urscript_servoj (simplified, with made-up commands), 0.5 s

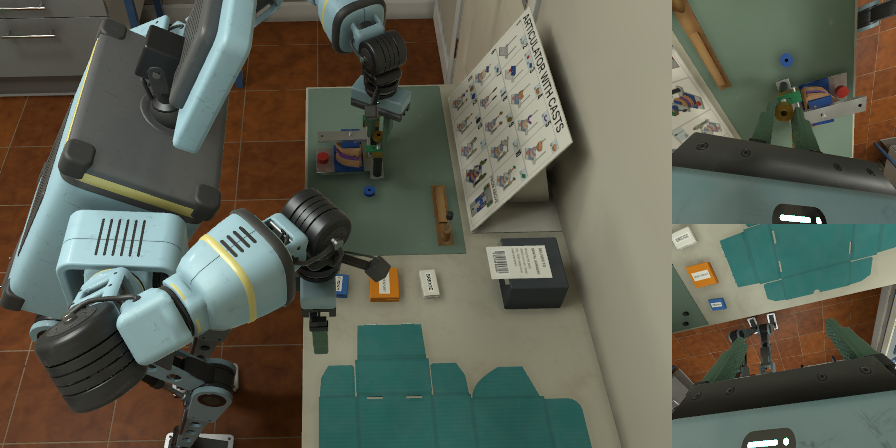R joints 25 128 28 119 132 -87 40, 375 -328 278, 0 0 -100, 0 -100 0, 110. L joints 144 41 -107 106 -74 84 122, 499 196 136, 0 0 -100, -87 49 0, 25. Torso joints 343. Base. Camera 397 -911 1206, 0 63 -78, 100 -2 -1
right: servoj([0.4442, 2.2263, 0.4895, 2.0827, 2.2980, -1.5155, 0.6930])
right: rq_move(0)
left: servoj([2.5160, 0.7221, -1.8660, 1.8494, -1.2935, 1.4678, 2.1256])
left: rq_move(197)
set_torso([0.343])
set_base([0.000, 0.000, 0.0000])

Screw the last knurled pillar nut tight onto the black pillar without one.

left: servoj([2.4975, 0.7224, -1.8734, 1.8556, -1.3128, 1.4503, 2.1309])
left: rq_move(220)
